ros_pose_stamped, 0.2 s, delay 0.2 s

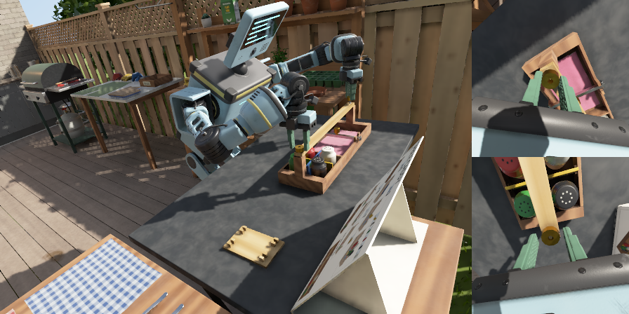R 543 -233 964, 1 0 -100, 100 1 1, 42. L 541 239 977, -1 0 -100, 71 -70 -1, 28. Base. Camera 990 -1011 1425, -61 64 -47, 77 62 -17
right_pose: {position: {x: 0.5432, y: -0.2327, z: 0.9641}, orientation: {x: 0.705, y: 0.710, z: 0.003, w: 0.003}}
right_gripper: {position: 0.0425}
left_pose: {position: {x: 0.5414, y: 0.2386, z: 0.9766}, orientation: {x: -0.922, y: -0.386, z: 0.003, w: 0.002}}
left_gripper: {position: 0.0281}
base: {forward: 0.0000, left: 0.0000, turn_left: 0.000}

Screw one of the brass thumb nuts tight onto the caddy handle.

right_pose: {position: {x: 0.5432, y: -0.2328, z: 0.9640}, orientation: {x: 0.707, y: 0.707, z: 0.002, w: 0.003}}
right_gripper: {position: 0.0365}
left_pose: {position: {x: 0.5414, y: 0.2387, z: 0.9767}, orientation: {x: -0.922, y: -0.386, z: 0.003, w: 0.002}}
left_gripper: {position: 0.0220}
